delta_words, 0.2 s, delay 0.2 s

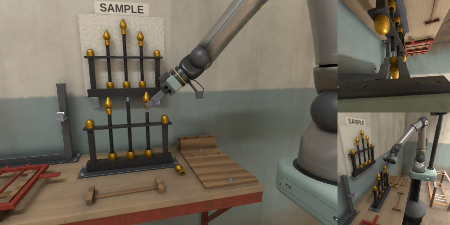R -64 96 644, -76 65 3, -2 2 -100, 18. Base. Camera 312, 0 19 98, 100 1 0

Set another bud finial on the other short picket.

R down 9 close 17 B500500500
